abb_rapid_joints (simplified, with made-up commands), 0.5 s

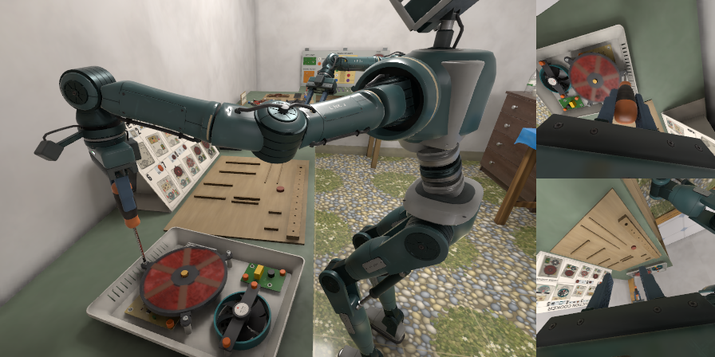R joints 93 46 -89 101 -53 61 -52, 444 -56 1022, -11 71 -70, -99 -15 -1, 46. L joints 69 80 -45 46 -110 105 -132, 333 727 995, 1 0 -100, 100 -6 1, 29. Torso joints 365. Base. Camera -173 859 1275, 61 -64 -47, -73 -68 -1
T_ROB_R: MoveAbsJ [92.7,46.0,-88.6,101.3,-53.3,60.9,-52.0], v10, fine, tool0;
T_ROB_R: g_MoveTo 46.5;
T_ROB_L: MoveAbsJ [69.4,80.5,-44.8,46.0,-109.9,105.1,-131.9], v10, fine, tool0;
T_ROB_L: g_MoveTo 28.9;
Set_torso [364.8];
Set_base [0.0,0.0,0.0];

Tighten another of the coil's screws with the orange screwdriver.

T_ROB_R: MoveAbsJ [92.8,46.0,-88.6,101.2,-53.3,61.0,-52.0], v10, fine, tool0;
T_ROB_L: MoveAbsJ [69.9,80.4,-46.0,46.0,-109.4,104.8,-168.4], v10, fine, tool0;
T_ROB_L: g_MoveTo 15.8;
